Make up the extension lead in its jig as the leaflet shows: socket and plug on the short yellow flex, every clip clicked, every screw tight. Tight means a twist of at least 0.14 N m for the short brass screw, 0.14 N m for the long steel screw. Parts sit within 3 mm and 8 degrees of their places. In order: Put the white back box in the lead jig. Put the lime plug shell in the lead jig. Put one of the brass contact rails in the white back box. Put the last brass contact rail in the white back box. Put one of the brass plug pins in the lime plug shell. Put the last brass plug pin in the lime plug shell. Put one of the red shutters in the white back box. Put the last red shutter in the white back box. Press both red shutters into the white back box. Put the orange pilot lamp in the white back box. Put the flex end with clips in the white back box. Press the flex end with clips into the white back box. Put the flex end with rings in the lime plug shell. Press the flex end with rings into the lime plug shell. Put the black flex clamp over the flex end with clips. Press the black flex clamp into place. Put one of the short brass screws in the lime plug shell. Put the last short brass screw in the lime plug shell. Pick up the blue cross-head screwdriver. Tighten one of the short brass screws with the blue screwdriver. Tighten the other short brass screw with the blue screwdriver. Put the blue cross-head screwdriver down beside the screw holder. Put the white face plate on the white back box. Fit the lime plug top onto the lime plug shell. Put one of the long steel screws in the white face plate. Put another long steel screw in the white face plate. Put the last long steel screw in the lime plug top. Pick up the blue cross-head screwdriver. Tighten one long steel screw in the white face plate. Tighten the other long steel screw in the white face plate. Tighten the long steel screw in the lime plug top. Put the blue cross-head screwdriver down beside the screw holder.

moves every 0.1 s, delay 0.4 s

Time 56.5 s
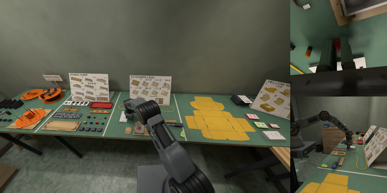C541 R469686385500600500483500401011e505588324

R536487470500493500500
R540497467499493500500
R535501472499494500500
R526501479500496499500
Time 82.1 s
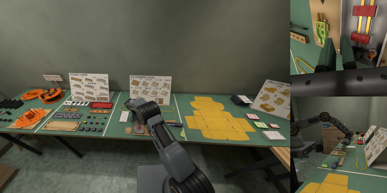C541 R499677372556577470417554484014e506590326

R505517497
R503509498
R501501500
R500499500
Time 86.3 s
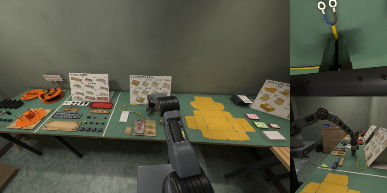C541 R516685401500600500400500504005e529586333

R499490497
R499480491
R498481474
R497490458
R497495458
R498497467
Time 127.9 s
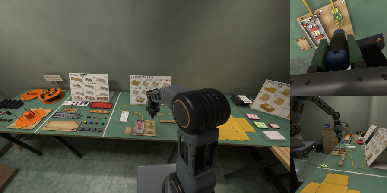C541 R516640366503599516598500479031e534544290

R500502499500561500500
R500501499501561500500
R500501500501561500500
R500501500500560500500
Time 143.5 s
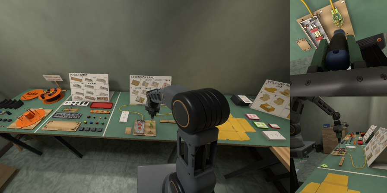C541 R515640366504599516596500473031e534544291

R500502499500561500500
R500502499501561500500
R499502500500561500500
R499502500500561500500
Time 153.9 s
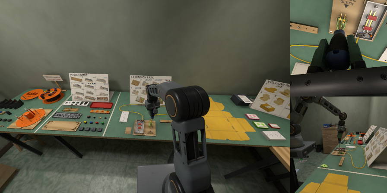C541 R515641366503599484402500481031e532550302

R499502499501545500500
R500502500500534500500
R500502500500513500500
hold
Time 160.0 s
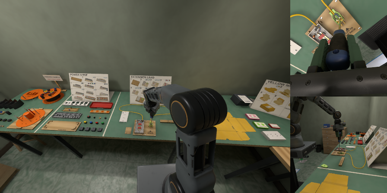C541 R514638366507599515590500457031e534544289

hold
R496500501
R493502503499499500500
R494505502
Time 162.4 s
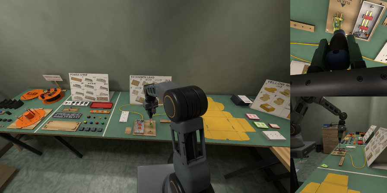C541 R512640366504599484403500475031e531550302

R500501501501560500500
R500501501500560500500
R500501501500560499500
R500501500500560499500
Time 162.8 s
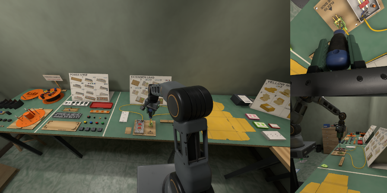C541 R512640366489599488427500568031e534549300

R500501500500556499500
R500501500500535500500
R500501500500513500500
hold
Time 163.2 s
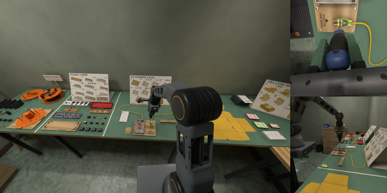C541 R512640366484599501507500600031e536546295

hold
R500498500499493500500
R500496501499484500500
R500495501500467500500
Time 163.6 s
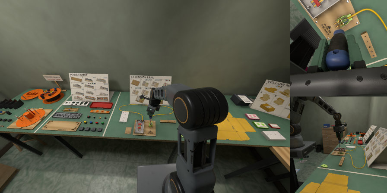C541 R512640366485599507539500592031e536545293

R500497499500451500500
R500499499500443500500
R500500500500442500500
R500499500500441501500
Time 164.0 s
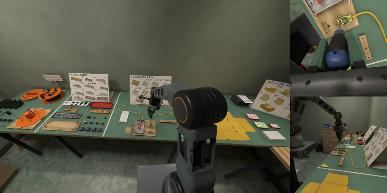C541 R512639366484599502514500599031e536545294

R500500499500441501500
R501500499500442500500
R501500500500442500500
R501500500500441500500
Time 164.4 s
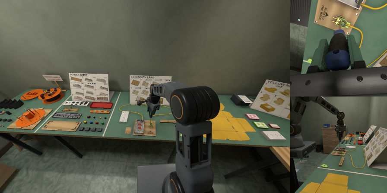C541 R512639366488599489434500575031e534548299

R501500500500441500500
R501500500500442500500
R501500500500442500500
R501500501500442500500
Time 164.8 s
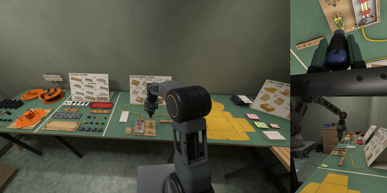C541 R512639366499599484400500508031e533549301

R500499501500442500500
R500499501500441500500
R500500500499441500500
R500500500499442501500
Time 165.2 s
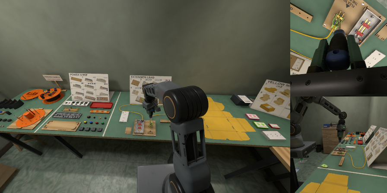C541 R513639366513599490438500422031e530549300

R500500500500442501500
R500500500500441500500
R500500501500441500500
R500500501500442500500
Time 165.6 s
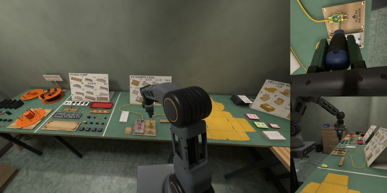C541 R512639366516599503520500402031e530547296

R500500500500446501500
R500503500500465500500
R500506500500491500500
R500504500500523500500
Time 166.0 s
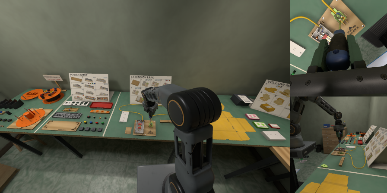C541 R512639367508599514588500453031e532545291

R500502500500547500500
R500502500500558500500
R500502500500561500500
R500502499500561500500
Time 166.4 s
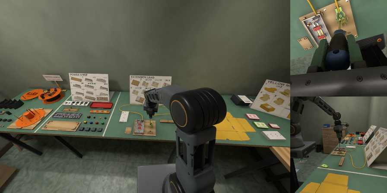C541 R512640367504599516597500475031e533544291

R500502499500561500500
R500502499501561500500
R500502500501561500500
R499502500501561500500
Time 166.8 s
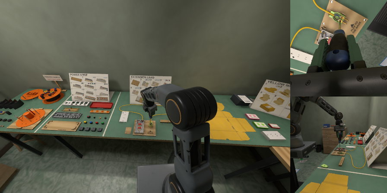C541 R512640366515599506536500407031e530547295

R499502500501562500500
R499502500501562500500
R499502501501561500500
R499502501501561500500
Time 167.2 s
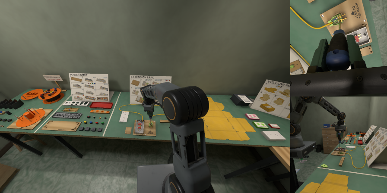C541 R512640366514599492450500413031e529549300

R499502501501561500500
R499502501501561500500
R499502501501561500500
R499502501501561499500
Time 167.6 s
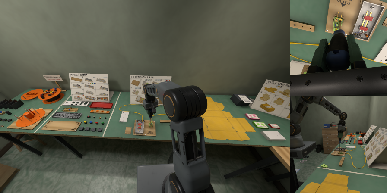C541 R512640366505599484403500474031e531550302

R499502501501561499500
R500502501501561499500
R500502501500561500500
R500502501500561500500
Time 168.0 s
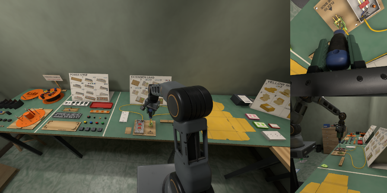C541 R512640366490599486419500559031e533549301

R500502501500557499500
R500502501500537499500
R500502500500514500500
hold
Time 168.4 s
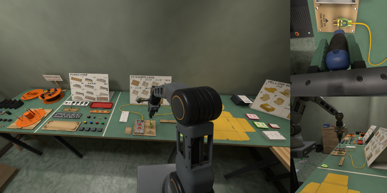C541 R512640366484599501506500600031e535546295

R500502500
hold
R500499500500495500500
R500496500500486500500
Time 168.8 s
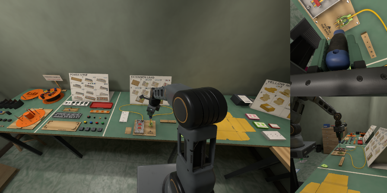C541 R512640366485599506538500593031e535545293

R500495500500468500500
R500497500500451500500
R500499500500443500500
R500500499499442500500
R500500499500441500500
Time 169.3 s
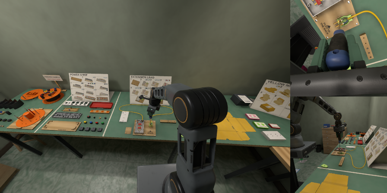C541 R512639366484599504523500597031e536545294

R501500499500441501500
R501500499500441500500
R501500500500442500500
R501500500500442500500
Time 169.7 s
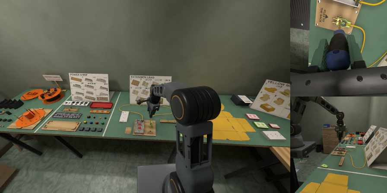C541 R512639366487599491443500582031e534548299

R501500500500441500500
R501499500500441500500
R501499500500442500500
R501500501500442500500
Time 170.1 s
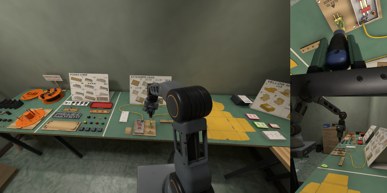C541 R512639366499599484400500509031e532550301

R500500501500442500500
R500500501500441500500
R501500500499441500500
R500500500499442500500
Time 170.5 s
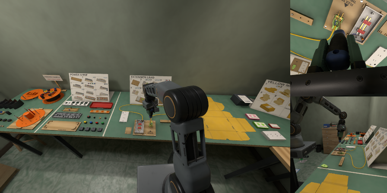C541 R513639366512599489430500429031e530549300

R499500501500442501500
R500500501500441501500
R500499500500441500500
R500500500500441500500
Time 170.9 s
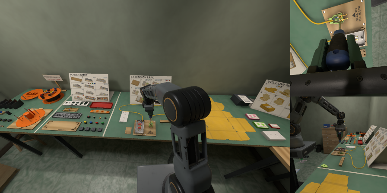C541 R513639366517599500499500400031e530548297

R499500500500446500500
R500503500500466500500
R500506500500491500500
R500505500500522500500
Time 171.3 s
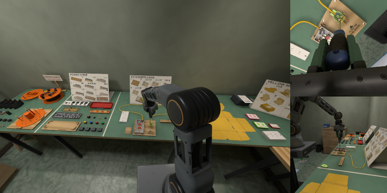C541 R512639366509599514583500444031e532545291

R501503500500547500500
R501502500500559500500
R500502500500561500500
R500502500500561500500
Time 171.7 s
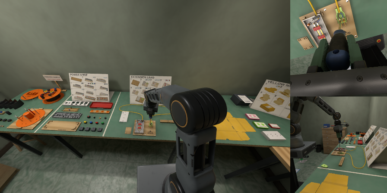C541 R512640367504599516597500476031e533545291

R500502500500561500500
R500502499501561500500
R499502499501561500500
R499502500501561500500
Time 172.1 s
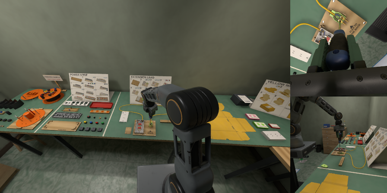C541 R512640366515599507546500411031e530547296

R499502500501561500500
R499502500501561500500
R499502500501561500500
R499502501501561500500
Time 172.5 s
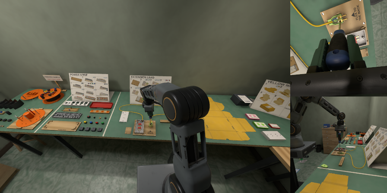C541 R512640366515599493460500408031e529549300

R499502501501561500500
R499502501501561500500
R499502501501561500500
R499502501501561499500
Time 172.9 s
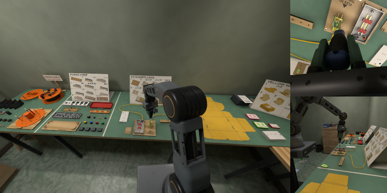C541 R512640366505599484403500474031e531550302

R500502501501561499500
R500502501501561500500
R500502502500561500500
R500502502500561499500
